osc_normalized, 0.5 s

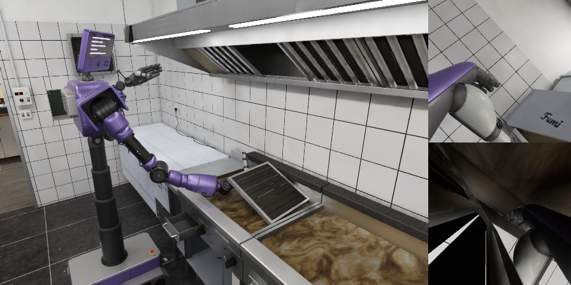R 1009 -597 1073, 69 5 73, 72 14 -68, 168, tips -35 -42 189, 41 223 196, 8 233 204, -27 226 194, -58 200 167. L 657 429 1705, 61 -77 16, -70 -63 -34, 168, tips 26 19 216, 37 -182 218, 7 -183 219, -22 -184 213, -49 -181 180. Camera -252 -1957 1845, 51 80 -32, 84 -55 -3

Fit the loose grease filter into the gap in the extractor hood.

[-0.041, 0.215, 0.031, 0.075, -0.024, 0.122, -1.00, -0.014, 0.001, -0.007, 0.000, 0.022, -0.009, -0.007, 0.018, 0.002, 0.000, 0.000, 0.000, 0.000, 0.000, 0.000, 0.000, 0.000, 0.000, 0.000, 0.000, 0.000, -1.00, 0.000, 0.000, 0.000, 0.000, 0.000, 0.000, 0.000, 0.000, 0.000, 0.000, 0.000, 0.000, 0.000, 0.000, 0.000]
